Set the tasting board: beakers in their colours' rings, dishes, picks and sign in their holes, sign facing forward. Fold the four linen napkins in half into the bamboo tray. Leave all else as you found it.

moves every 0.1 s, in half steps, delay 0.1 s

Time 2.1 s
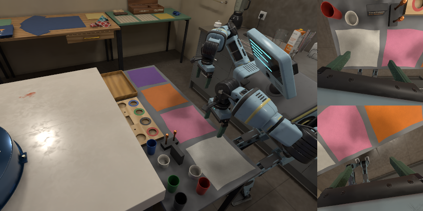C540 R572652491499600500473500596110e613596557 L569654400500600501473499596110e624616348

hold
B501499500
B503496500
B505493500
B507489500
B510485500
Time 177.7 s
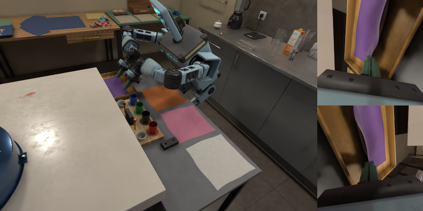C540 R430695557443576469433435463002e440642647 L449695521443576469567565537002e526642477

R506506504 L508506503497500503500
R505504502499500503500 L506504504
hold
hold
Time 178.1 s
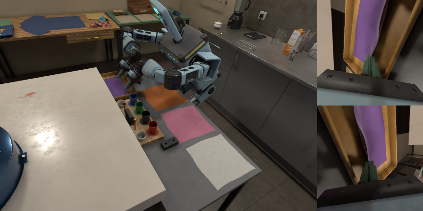C540 R431696558441574468435433464002e440643648 L451696522441574468565567536002e526643477

hold
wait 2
R500500500500500500514 L500500500501500502514
hold
hold
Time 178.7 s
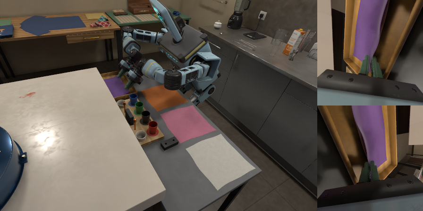C540 R431696558441574468435433464012e440643648 L451696522441574468565567536015e526643477

hold
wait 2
R503496503 L503496501
R507490506 L508492503
R512486508 L511486506
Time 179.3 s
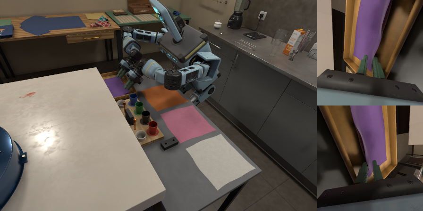C540 R432695558441574468435433464016e440643648 L451695522441574468565567536016e526643476

R515482509 L515480509499500498500
R518476510 L519474509
R522472510499498498505 L523472511499500498505
R522474510503498492500 L521474508501498493500
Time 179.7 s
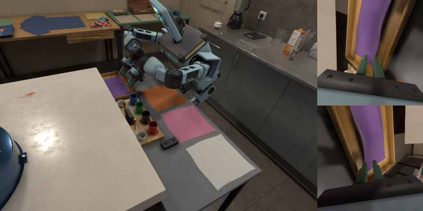C540 R435691560441574468435433464016e441641649 L455691524441575468565567536016e527640476

R519476507506500489506 L519478507508500488508
R518478505509500485500 L517478503509500485500
R519478502510500482506 L519478502510500482505
R519476502510500482500e505474496 L520478504510500482500
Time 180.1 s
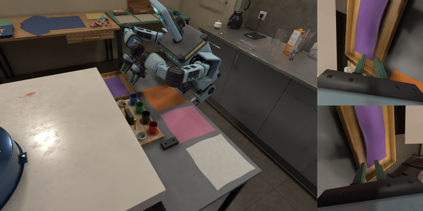C540 R440686562449581471429441461032e441637650 L459686525449581472571559539031e528637476

R520478504510500482505 L517476503510500482505e505482502
R517478503510500484500 L517476503510500482500e505480502
R517478503510500484504 L517478503508500483505
R517478503509502485500 L517480503509498485500
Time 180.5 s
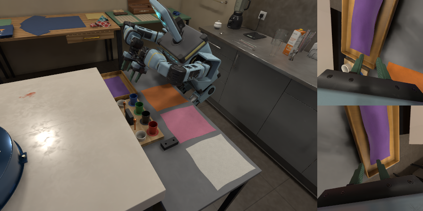C540 R444680562460589478423454457041e442633648 L464680526460589478578546543041e530633475

R515482504507502486504 L517482503509500485503
R512484503508500488500 L514482502507500486500
R512484501508500488500 L512484503506500489503
R512486501506500489500 L510486502505500491500
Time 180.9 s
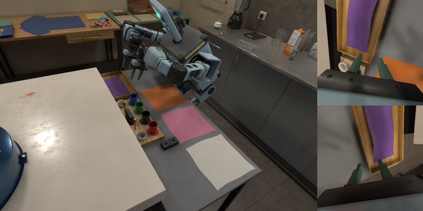C540 R447676563469594483418465455045e443630647 L467676527470594483582534545048e530631475

R510488502505500491504 L510488502505500491500
R508490503504500494500 L507490501503500492500
R505492502502500495500 L505492502504500494500
R504494500502500495500 L505494502
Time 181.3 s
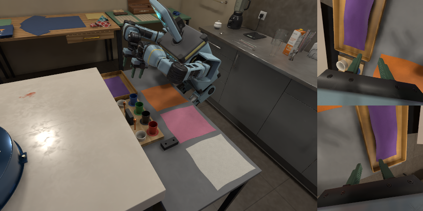C540 R449674564475596486416472454049e443629645 L469674527476596486584528546048e530631476

R503496501 L504496498501500497503
R502498499502500499500 L502498499
hold
R500500500
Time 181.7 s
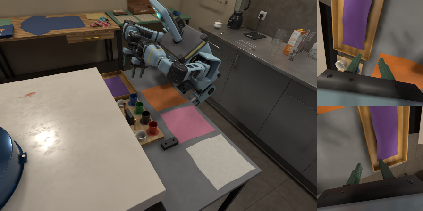C540 R450673564477597487415474453049e443629645 L470673528478597487585526546051e531630476

hold
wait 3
R509500496 L509500496502500499500
R519500489501500497500 L520500491501500497500
R530500484503500497500 L530500484501500497500
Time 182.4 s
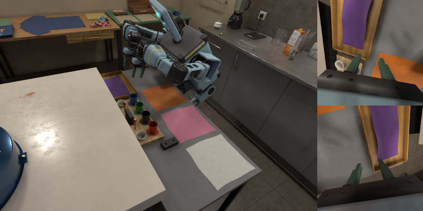C540 R451673563478597487415474453049e443629644 L471673527478597488585525546051e531631475

R537502481503500497500 L538502478503500497500
R547502474502500495500e508488459 L549502473504500494500
R558502469503500492500e511486451 L558502469505500491500
R567500465505500491500 L567502465505500491500
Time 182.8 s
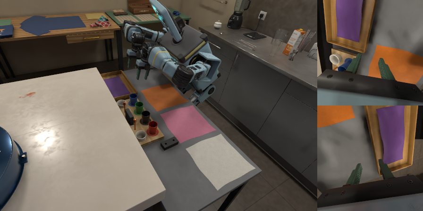C540 R460673558481598489414478453049e444627637 L480673522481598490586521547051e538631470

R575502461505500491500 L575504461505500491500
R576502459505500491500 L576502459505500491500
R576502459505500491500 L576502459504498489500e574504468
R576502460505500491500 L576500460504500489500
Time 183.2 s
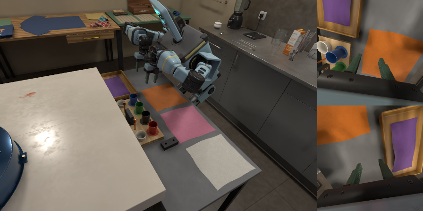C540 R477674549488599493413486452049e448626623 L496674513488599493587514548051e552634461

R576502460505500491500e532492435 L576500460505500491500
R575502461505500491500e533492438 L575502461505500491500
R571502463505500491500e531500444 L571502463505500491500
R564504466503500492500e531502448 L566504465505500491500
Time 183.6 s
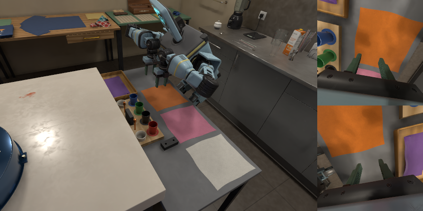C540 R494674541494600497413494452049e455624609 L513674505494600497587507548051e570636456

R556508470503500492500 L559506471505500491500
R546516476502500495500 L547516478503500492500
R535526486502500495500 L536524483502500495500
R523530494 L522528490
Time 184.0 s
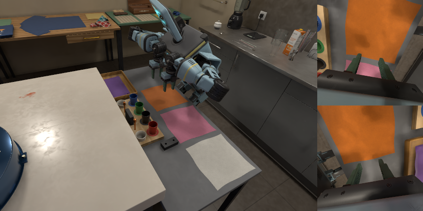C540 R505677535499600500412499452049e461626598 L525677499499600500588501548051e584640454

R512528497 L514528496
R506524499 L506524499
R503516501 L504518500
R501508502 L503510501
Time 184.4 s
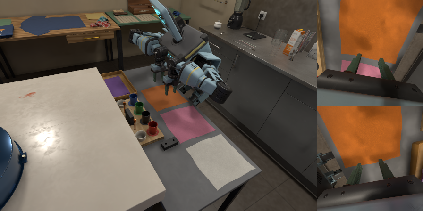C540 R508682534500600500412500452049e462629596 L528682498500600500588500548051e589643454

hold
hold
R499506498 L500506500
R501514497 L500512500
R503522497 L502522499
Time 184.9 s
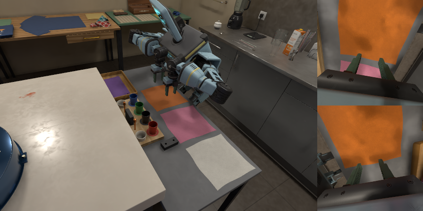C540 R508684534500600500412500452049e461630596 L528684498500600500588500548051e590644454

R503528497 L504528498
R501534497e502508495 L504534498
R500538496e500512496 L502538499
R501536497 L500536500
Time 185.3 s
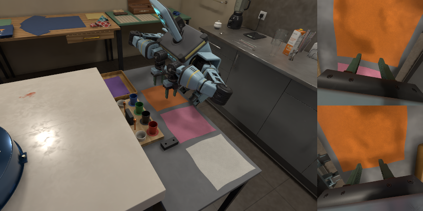C540 R508690533500600500412500452049e462633595 L529690498500600500588500548051e591646454

R500534500 L500534500
R500530500 L500528500
R500524500 L501524502
R500518500 L500518500
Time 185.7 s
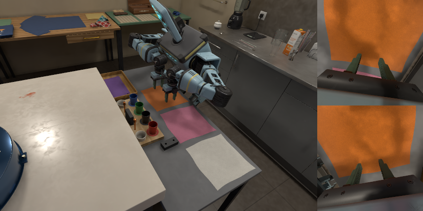C540 R508697533500600500412500452049e461637594 L529697498500600500588500548051e592649453

R500512500 L500512500
L500506500
hold
hold
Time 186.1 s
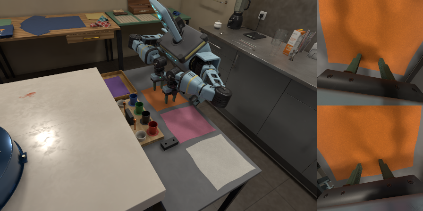C540 R508700533500600500412500452049e461638593 L529700498500600500588500548051e592650453

R500500500
R500504500 L500502500
R500506500 L500504500
R500506500 L500504500
R500506500 L500504500
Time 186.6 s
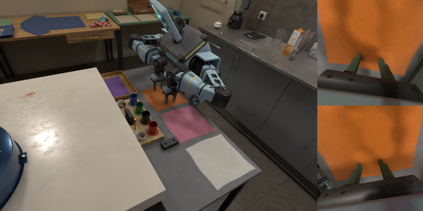C540 R508701533500600500412500452049e461639593 L529701498500600500588500548051e592651453

R501506502 L500506500
R501508502500498500495 L500506500500500500495
L500506500
L502506499499500498497
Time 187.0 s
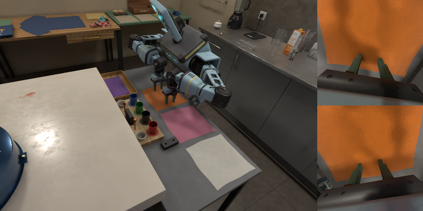C540 R509701533500600499413500451045e461639593 L529701498500600500588500548046e592651453

R500506500
R500506500501500502494 L499504498500500500495
hold
R498506501500500500494 L500504500500500500494
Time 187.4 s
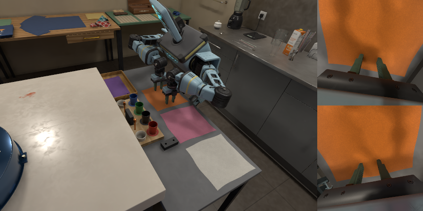C540 R509701533500600500413499451039e461639593 L529701498500600500588500548039e592651453

L500506500
R497506497501502502495 L499506498499500498495
hold
R497508499500500500493 L500504500500498500494
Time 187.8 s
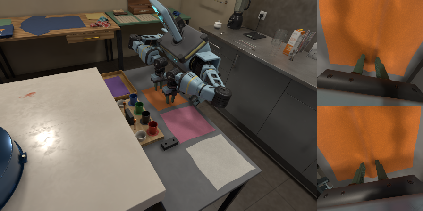C540 R509701533500600500412500452030e461639593 L529701498500600500588500548029e592651453

R497506499
R497506499500500500495 L500506500502500499495
hold
R498506501501500502494 L499504498500500500494
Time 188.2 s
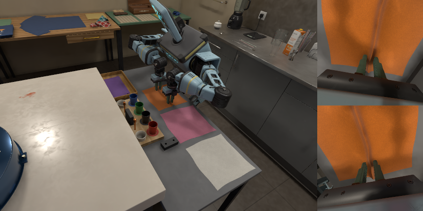C540 R509701533500600499413500452020e461639593 L529701498500600500587500549020e592651453

hold
R498506501500500500495 L502506499499500498495
hold
R497508499501500502497 L500504500500500500497
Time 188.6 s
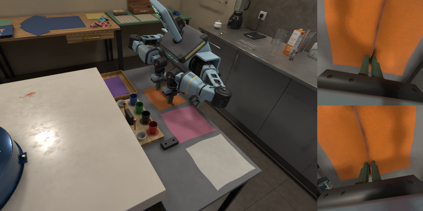C540 R509701533500600499413500451009e461639593 L529701498500600500587500548009e592651453

R497506499
L502506499500500500495
hold
hold
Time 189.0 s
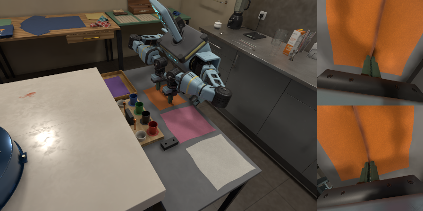C540 R509701533499600499413499451004e461639593 L529701498500600500587500548002e592651453

hold
R497508499 L499504498
hold
R497506499 L499506498
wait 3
L499504498
R498508501
hold
R497506499 L499506498
hold
R498506501502500499495
R498508501 L499504498
hold
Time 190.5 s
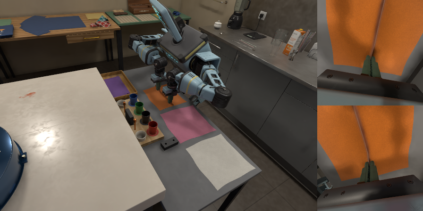C540 R509701533500600500413500451002e461639593 L529701498500600500588500548002e592651453

hold
R500506500 L499506498
hold
hold
R498508501500500500500 L499504498
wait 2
R500500500 L499496498
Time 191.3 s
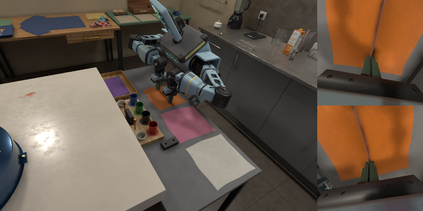C540 R509701533500600499413500451002e461639593 L529701498500600500588500548002e592651453

R500492500 L499488498
R500478500 L500478500
R500468500 L500468500
R500460500 L500460500
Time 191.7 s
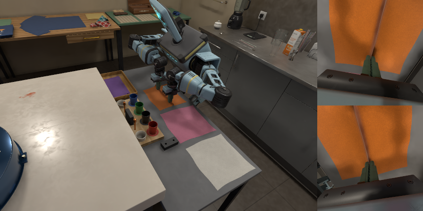C540 R509699533500600500413500451002e461638593 L529699498500600500587500548002e592650453

R500454500 L500452500501500497500
R500444500e506468504 L500446500
R500438500503502501500e509460505 L497440499
R500436500 L499436498
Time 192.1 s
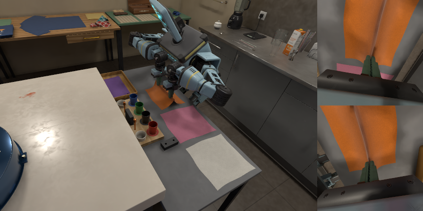C540 R509689533500600500413500451002e462633594 L529688498501600500587499548002e590647453

R503436501 L500434500
R499434503 L497434503
R492436506 L492436506e476466505
R480446518 L480448518e464466503
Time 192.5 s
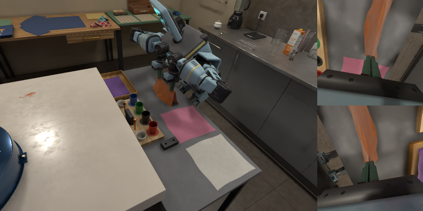C540 R509674533500600501412500452002e464625595 L528674498500600500587499549002e587642454

R467460533498500501500 L466460531499500503500
R457478540 L457476540
R452490544e468494550 L453490546
R451498547501500502500 L451498547
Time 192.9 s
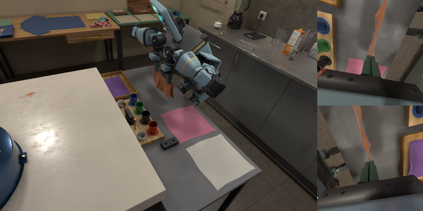C540 R502665539499600499412499452002e460622603 L522664504500600499588501548002e576635455

R451498547 L451498547499500503500
R451496547499500503500 L451498547
R453496546 L451498547499500503500
R451498547 L451498547
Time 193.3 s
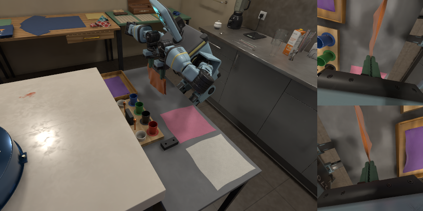C540 R491664550498600499412498452002e452622615 L511664514499600499588501548002e560631459

R451498547501500502500e478504558 L451496547e443480529
R450496545e481502559 L450496545499500503500
R449496543499500503500 L449496541
R444496537 L444498537499500503500
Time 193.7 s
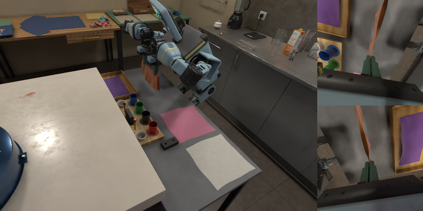C540 R480663560497600499412497452002e447624628 L500663524498600498587503548002e547627466

R441498529 L441498529
R438498522499500503500 L438498522499500503500
R436496514 L434498515500500504500
R434496504498500505500 L434498506498500505500
